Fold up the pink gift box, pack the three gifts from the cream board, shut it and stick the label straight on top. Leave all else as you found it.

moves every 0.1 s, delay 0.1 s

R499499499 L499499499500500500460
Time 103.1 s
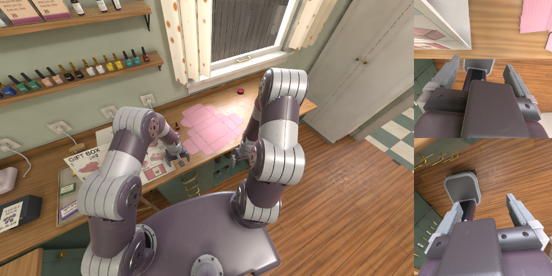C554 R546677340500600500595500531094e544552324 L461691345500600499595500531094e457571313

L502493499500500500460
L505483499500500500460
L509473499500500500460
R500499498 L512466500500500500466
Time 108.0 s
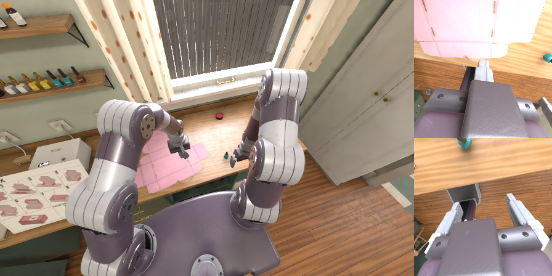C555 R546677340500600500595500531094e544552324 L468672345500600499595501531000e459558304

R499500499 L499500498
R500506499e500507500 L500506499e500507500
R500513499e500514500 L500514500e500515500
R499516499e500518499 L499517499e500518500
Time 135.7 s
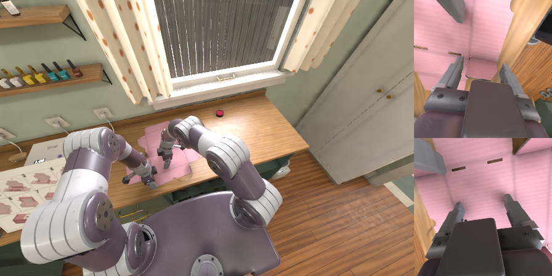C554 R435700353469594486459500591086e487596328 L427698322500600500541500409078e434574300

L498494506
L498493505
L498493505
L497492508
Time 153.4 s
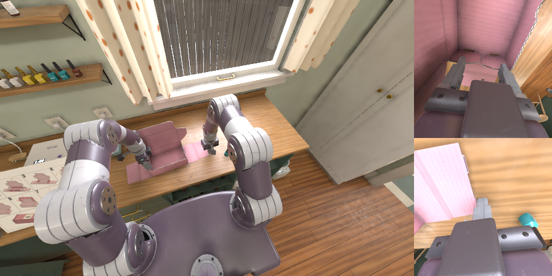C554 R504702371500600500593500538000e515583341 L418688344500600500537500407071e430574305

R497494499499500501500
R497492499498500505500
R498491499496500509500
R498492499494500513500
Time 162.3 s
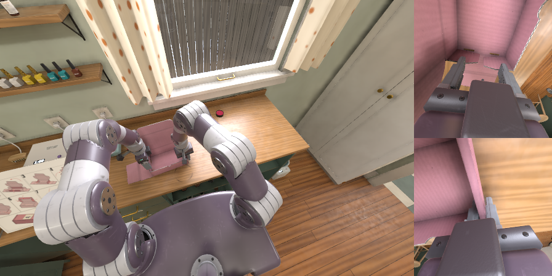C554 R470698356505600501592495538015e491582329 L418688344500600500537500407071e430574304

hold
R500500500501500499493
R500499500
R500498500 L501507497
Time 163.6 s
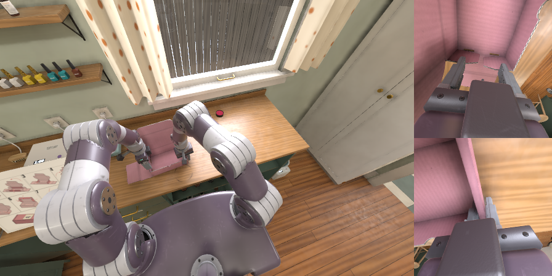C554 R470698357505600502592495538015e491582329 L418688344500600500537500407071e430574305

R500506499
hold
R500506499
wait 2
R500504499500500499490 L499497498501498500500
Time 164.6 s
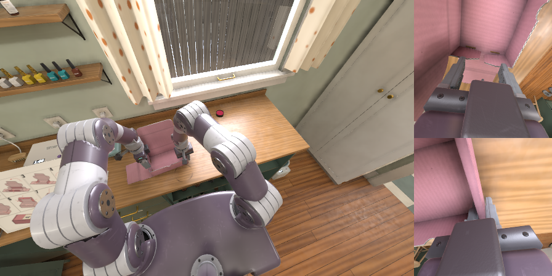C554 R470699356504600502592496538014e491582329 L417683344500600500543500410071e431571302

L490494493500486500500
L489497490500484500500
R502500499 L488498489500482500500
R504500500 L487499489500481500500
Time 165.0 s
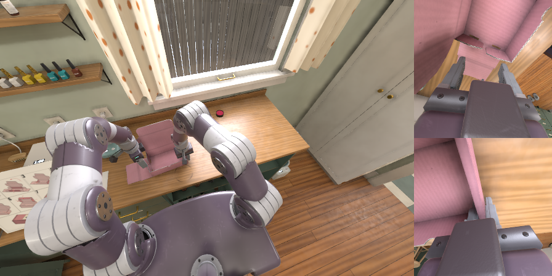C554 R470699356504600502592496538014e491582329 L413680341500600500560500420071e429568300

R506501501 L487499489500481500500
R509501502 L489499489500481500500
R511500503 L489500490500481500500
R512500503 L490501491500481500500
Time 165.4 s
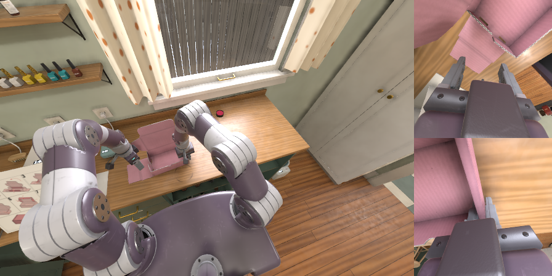C554 R472699357504600502592496538014e493581330 L407680337500600501581500441071e426567297

R512501503 L492501491499482500500
R512501503 L493502491499482500500
R512500503 L494503492500481500500
R512500503 L496504492500481500500
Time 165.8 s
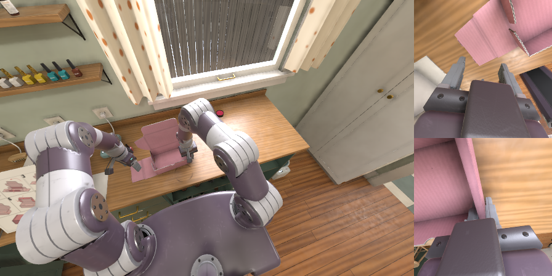C554 R476699359503600502592496538014e495581331 L403681333500600500594500467071e423567296

R511500503 L496505493500481501500
R511500504 L497506494500481501500
R510500504 L498506494500481500500
R506502502 L498506494500482500500
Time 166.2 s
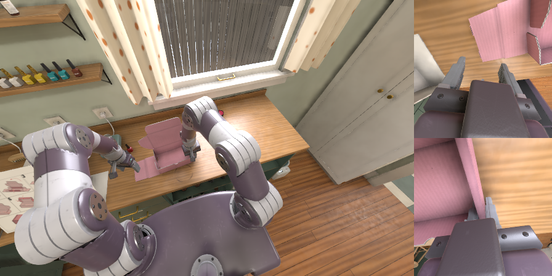C554 R480699361504600502592496538014e498580333 L401683330500600500600500496071e421568295

R503504500 L498506494500482500500
L498506494501483500500
L498505495501485500500
L500502497500492500500
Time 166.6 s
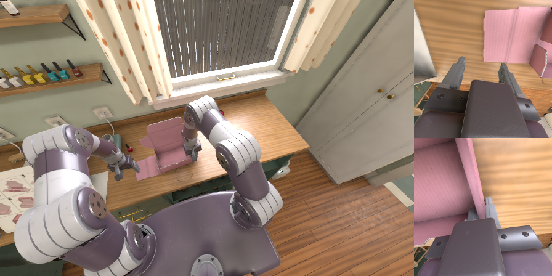C554 R481699361503600502592496538014e498581334 L400686328500600500597500524071e420570295

L501500499
hold
L501499500500500500500
L500500499500499500460
L498506498500498500460
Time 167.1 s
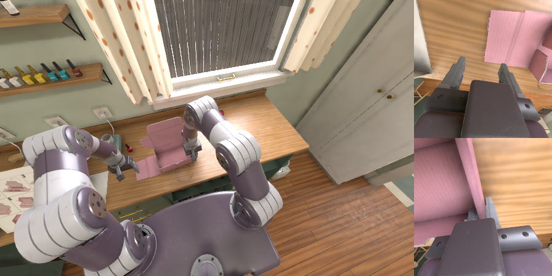C554 R481699361503600502592496538014e498581334 L399687327500600500595500531071e419570295

L496513497500497500460
L495517496500497500462
L495518496500497500500
L496518497500497501500
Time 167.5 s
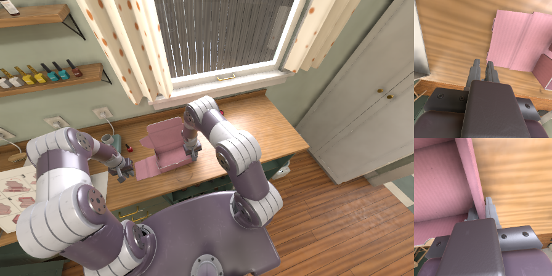C554 R481699361503600502592496538014e498581334 L398692326500600500594500535000e417574297

L498519497500498501500
L499516498
L500512499
L501509500
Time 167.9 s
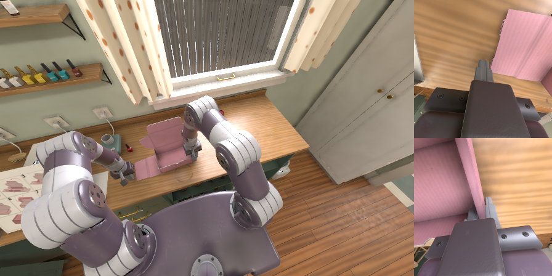C554 R481699361503600502592496538014e498581334 L396701325500600500593500538000e414580299

L501507500
hold
L501500500
hold
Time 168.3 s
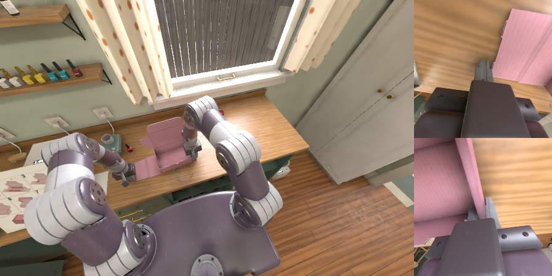C554 R481699361503600502592496538014e498581334 L396704325500600500593500538000e414583300

hold
L504500501
L507500503
L509499503
L508499503
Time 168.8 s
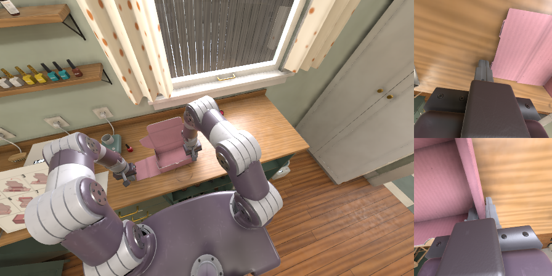C554 R481699362504600502592496538014e498581334 L397704326500600500593501538000e415583300

L505496502
L504493501501500499500
L504491500502500494500
L504490500504500490500
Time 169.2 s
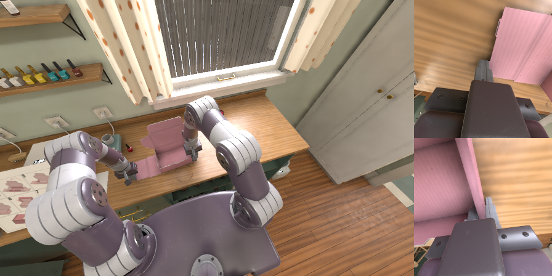C554 R482699362503600502592496538014e499581334 L399702326499600500593501538000e416582300

L504491500505500487500
L503492500506500484500
L503493500507500483500
L504494500507500484500
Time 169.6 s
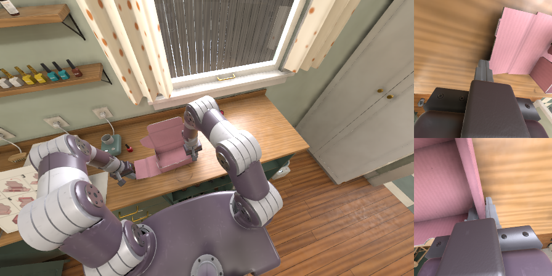C554 R482699361503600502592496538014e499581334 L400699327518598507591480538000e410581296

L505495501507500485500
L506495501506501486500
L510496503505501488500
L515498504504500491500
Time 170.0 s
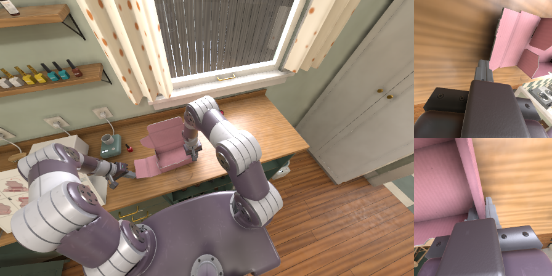C554 R482699362503600502592496538014e499581334 L401696327540590517583457534000e404585292

L520500506502500495500
L522499508501500497500
L519497507
L516494505
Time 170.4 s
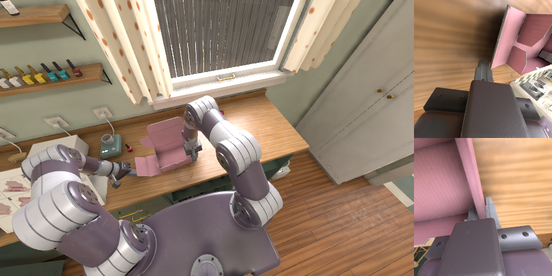C554 R482699361503600502592496538014e498581334 L408695330548585520579448532000e405586293

L515488505
L516482505
L517480506499500500500
L519481506499500501500
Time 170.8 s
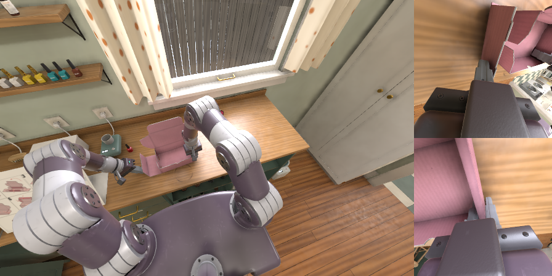C554 R481699361503600502592496538014e498581334 L414690333548585520579448533000e409581294

L519484507499501502500
L517489506
L511494503500500500500
hold
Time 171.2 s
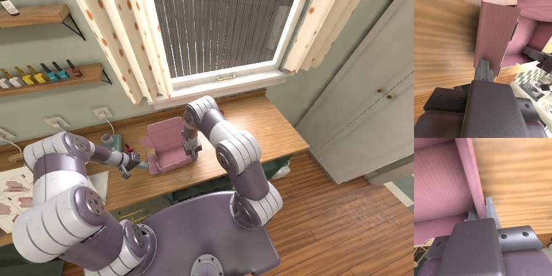C554 R481699361503600502592496538014e498581334 L421684336546587519580450533000e416574294

hold
hold
L505504501501500499540
L510507503501500498540
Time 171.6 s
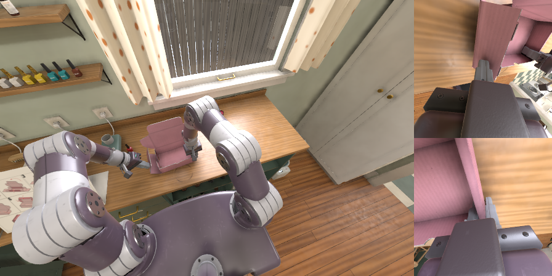C554 R481699361503600502592496538014e498581334 L423683336546587519580450533000e417575294

L515507505501500498540
L518505507501500498516
L519503507
L517502506
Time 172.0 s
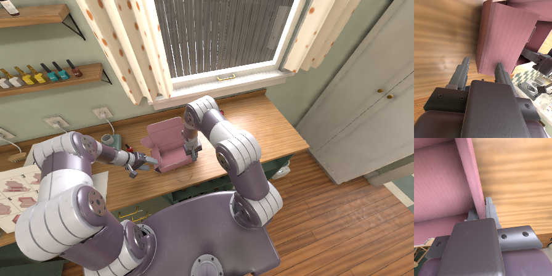C554 R481699361503600502592496538014e498581334 L428686338549585521578447533055e418577296

L510501503
hold
hold
L500501499500500500469
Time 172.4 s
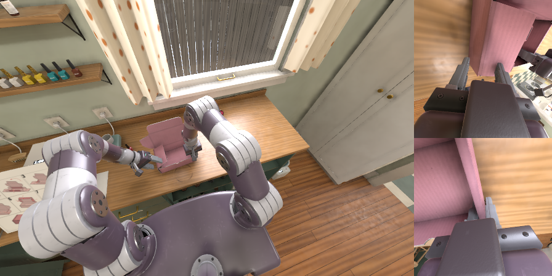C554 R481699361503600502592496538014e498581334 L433686340549585521578447533055e421577297

L501503499
L501505499
L501506500499500502500
L502507500498500504500
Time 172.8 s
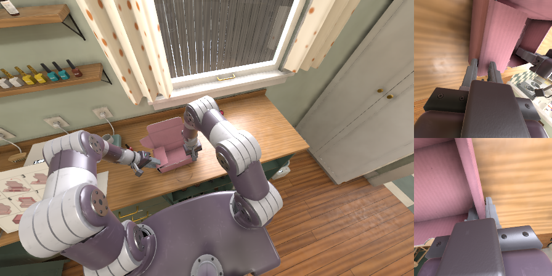C554 R481699361503600502592496538014e498581334 L433687340549585521578447533025e421578298

L502507500499500504500
L501507500498500506500
L500507499496500509500
L501510499495500511500
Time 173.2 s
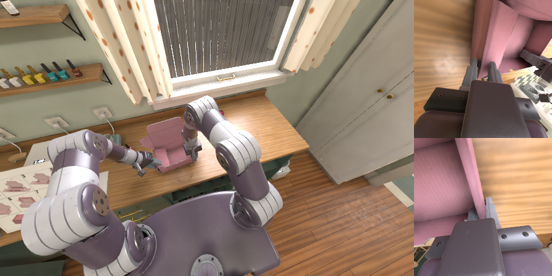C554 R481699362503600502592496538014e498581334 L433689341544588519581452534025e423578299

L501512500495500512500
L501510500495500511500
L500504499497500507500
hold
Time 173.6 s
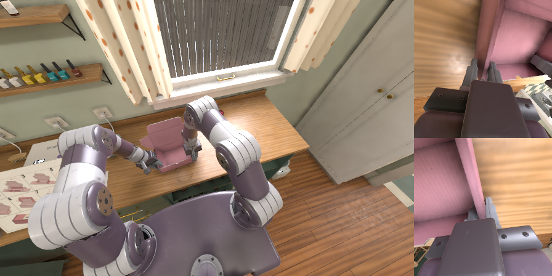C554 R481699361503600502592496538014e498581334 L433693341530595512587468537025e427576302

hold
L500504499498500506511
L502508499496500511500
L503510500494500513500
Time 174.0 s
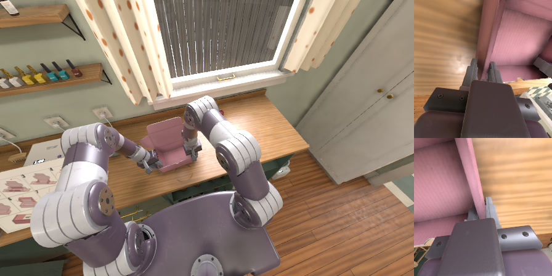C554 R481699361503600502592496538014e498581334 L433693341525596510589473537035e429576304

L503510500494500514500
L503512501495500513500
L502513500496500511500
L500509500498500507500
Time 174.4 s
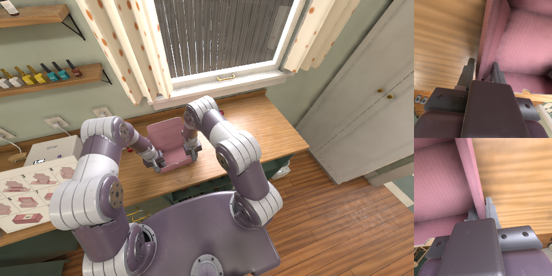C554 R481699361503600502592496538014e498581334 L435698341506600502592494538036e436577311

hold
hold
hold
L498499499500500501493
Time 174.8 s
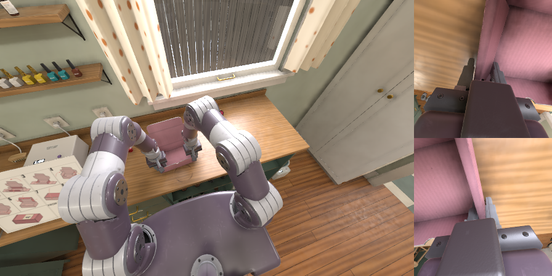C554 R481699361503600502592496538014e498581334 L435700341500600500592500538036e439579313

L497499498499500502500
L496498498499500502493
L496498497499500502500
L496499497499500503493
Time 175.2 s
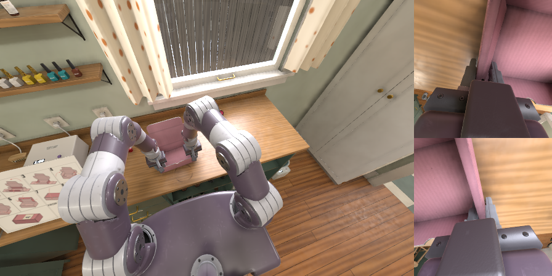C554 R481699361503600502592496538014e498581333 L434700341499600499592501538027e439578313

L497499498499500503500
L497499498499500503493
L496499498499500503500
L498500498499500503493
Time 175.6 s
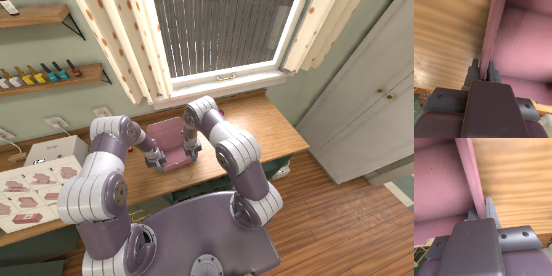C554 R481699361504600502592496538014e498581334 L433700340497600499592503538019e439578312

L499500498499500502500
L499500499499500502494
hold
L500500499499500501494
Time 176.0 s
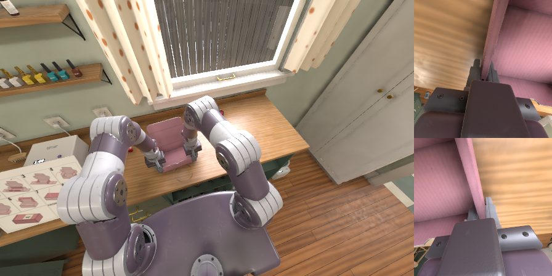C554 R481699361504600502592496538014e498581334 L432700340496600498592504538015e439578312

hold
hold
L500502499500500501506
L500503499
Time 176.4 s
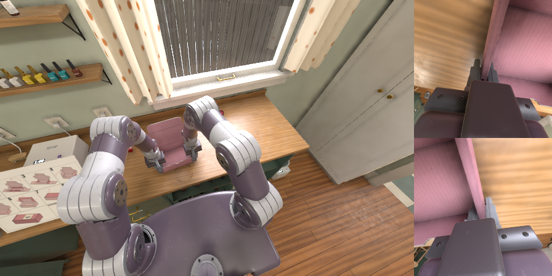C554 R481699361503600502592496538014e498581334 L432700340496600498592504538014e439578312

L500505499
L500506499
hold
L500506499
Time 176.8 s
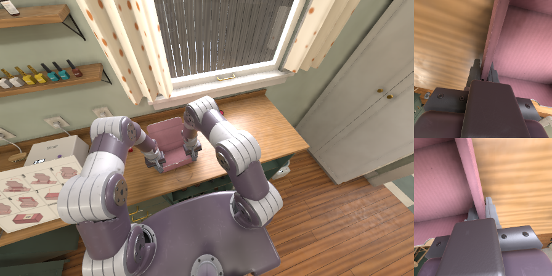C554 R481699362503600502592496538014e498581334 L432700340496600499592504538014e439579313

L500507499
L500507499499500501506
hold
hold
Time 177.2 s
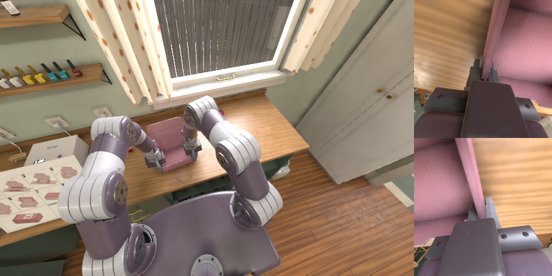C554 R481699362503600502592496538014e498581334 L432701341496600499592504538015e439579313

hold
R500500500500500500500
hold
hold
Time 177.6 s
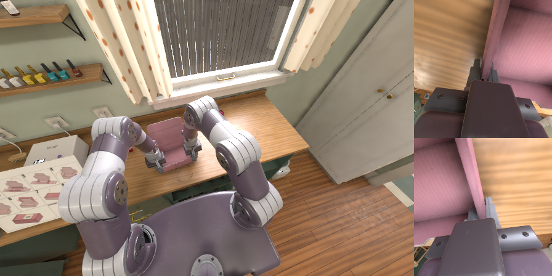C554 R481699362503600501592497538014e498581334 L432701340496600499592504538014e439579313

hold
R500499499500500500500
hold
hold
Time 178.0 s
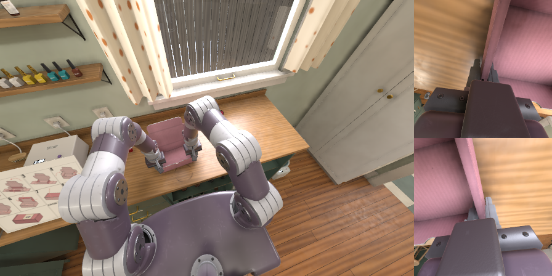C554 R481699361502600501592498538013e499581334 L432701340496600499592504538014e439579313

hold
R500499500500500499519 L500504499499500501490
hold
hold
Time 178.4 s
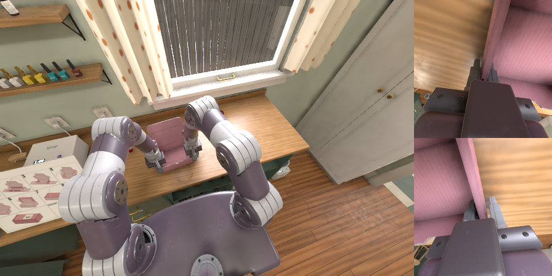C554 R481699361502600501592498538032e499581334 L432701340496600499592504538014e439579313

R501500500
R501498500501500499500
R501492500501500497500
R501485500500500498500
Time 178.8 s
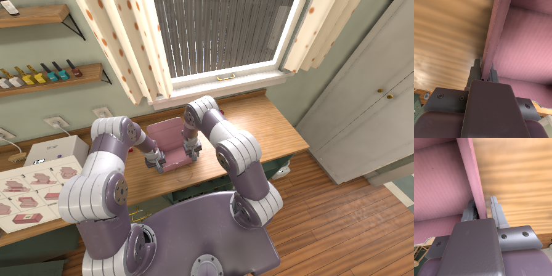C554 R481698361503600502592496538032e498580334 L432701340497600499592504538014e439579313

R500477500500500501500
R500472500499500502500
R500473500499500502500
R500478500
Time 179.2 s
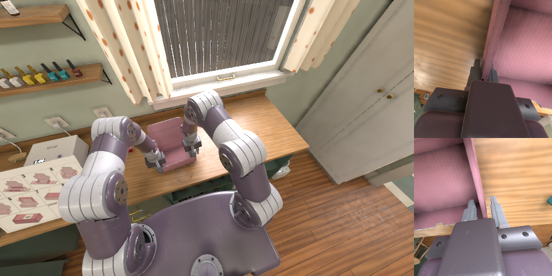C554 R481688362502600501592497538032e500573331 L432701341497600499592503538014e439579313

R503485501499500501500
R506491503
R509496504
R509501503
